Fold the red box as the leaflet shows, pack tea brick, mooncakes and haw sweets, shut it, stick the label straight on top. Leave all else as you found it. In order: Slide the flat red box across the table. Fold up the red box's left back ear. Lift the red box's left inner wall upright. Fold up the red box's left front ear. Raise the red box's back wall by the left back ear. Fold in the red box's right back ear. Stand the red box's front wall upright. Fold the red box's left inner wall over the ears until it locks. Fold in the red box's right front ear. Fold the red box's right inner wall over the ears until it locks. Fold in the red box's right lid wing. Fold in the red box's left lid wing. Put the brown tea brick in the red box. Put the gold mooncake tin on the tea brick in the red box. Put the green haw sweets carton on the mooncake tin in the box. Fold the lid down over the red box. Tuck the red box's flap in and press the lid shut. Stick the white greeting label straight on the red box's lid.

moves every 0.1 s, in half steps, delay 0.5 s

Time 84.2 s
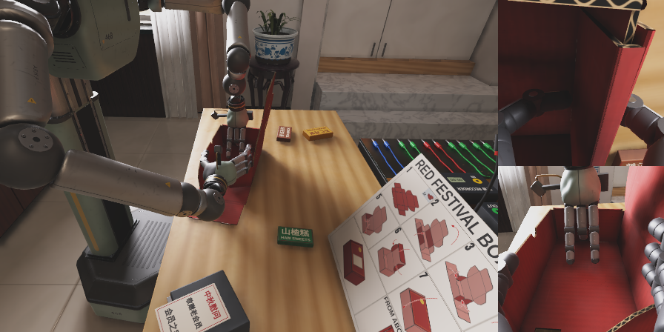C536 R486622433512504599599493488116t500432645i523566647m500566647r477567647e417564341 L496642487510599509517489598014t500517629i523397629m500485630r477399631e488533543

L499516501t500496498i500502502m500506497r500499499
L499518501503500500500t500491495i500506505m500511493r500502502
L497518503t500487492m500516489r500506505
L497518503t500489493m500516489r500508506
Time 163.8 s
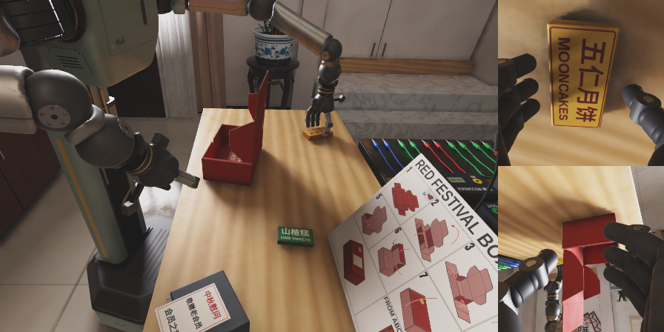C536 R465600373525577559408500539041t500469645i523528647m500529646r477528647e375527314 L574639511500600500534500406075t500547645i523454646m500454646r477454646e510532530

Lt500498500i500503500m500503500
Lt500495500i500505500m500505500r500505500
Lt500495500i500505500m500505500r500505500
Li500505500m500505500r500505500
Lt500495500i500505500m500505500r500505500
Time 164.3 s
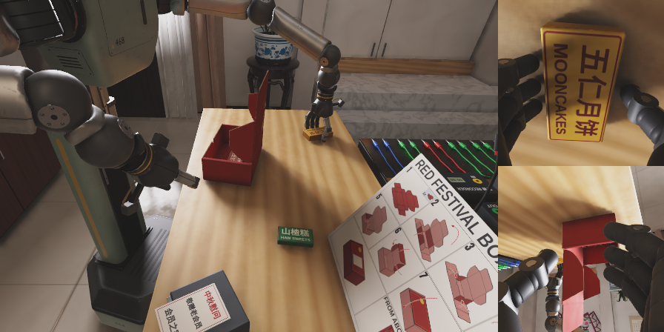C536 R465600373525577559408500539041t500469645i523528647m500529646r477528647e375527314 L574642511500600500534500406072t500546645i523456646m500456646r477456646e510535529

Lt500495500i500505500m500505500r500505500
Lt500495500i500505500m500505500r500505500
Lt500495500i500505500m500505500r500505500
Lt500499500i500501500m500501500r500501500
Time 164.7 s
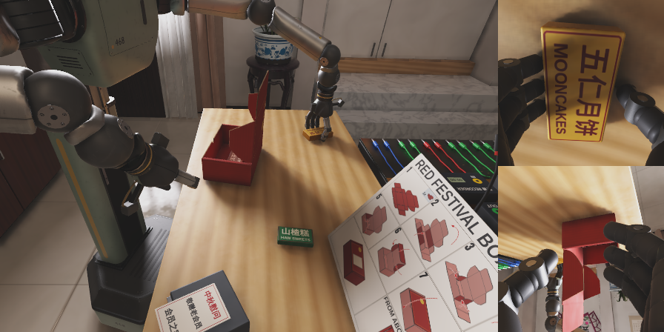C536 R465600373525577559408500539041t500469645i523528647m500529646r477528647e375527314 L574642511500600500534500406063t500541645i523460646m500460647r477461646e510535529

Lt500495499i500501500m500501500r500501500
Lt500491498i500503499m500503499r500503499
Lt500489498i500505499m500505499r500504499
Lr500505499
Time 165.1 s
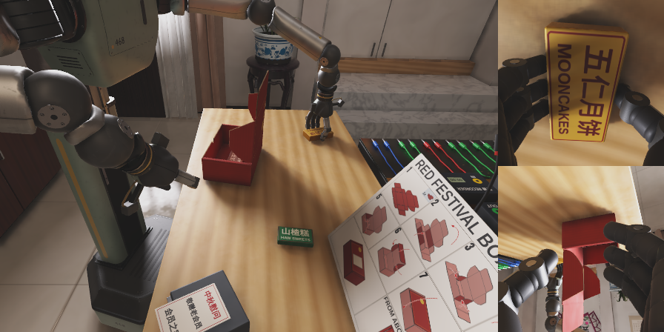C536 R465600373525577559408500539041t500469645i523528647m500529646r477528647e375527314 L574642511500600500534500406053t500537645i523466647m500466647r477466646e510535529

Lt500489498i500506499m500506499r500506499
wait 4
L496496501
hold
hold
hold
L499472501
L499446501
L493426504
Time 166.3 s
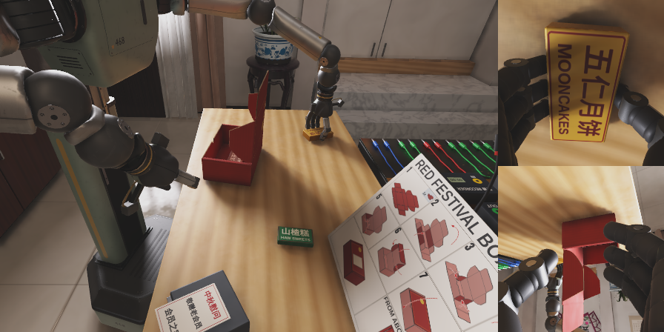C536 R465600373525577559408500539041t500469645i523528647m500529646r477528647e375527314 L574642511500600500533500406051t500536645i523466646m500466646r477466646e510535529

L484422503
L481416503
L480414504
L483410505
